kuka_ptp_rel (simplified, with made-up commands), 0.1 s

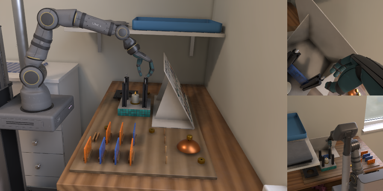R joints -15 13 -7 93 -7 38 12, 560 78 1023, 0 -2 -100, 100 2 0, 22, tips 13 22 105, 20 57 106, 5 57 106. Torso joints 495. Base. Camera 630 -1106 1344, -6 94 -34, 100 7 3

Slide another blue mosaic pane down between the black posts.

PTP_REL {A1 3.33, A2 0.13, A3 0.25, A4 1.74, A5 3.79, A6 -1.77, A7 -5.42}
GRIP(22.6)
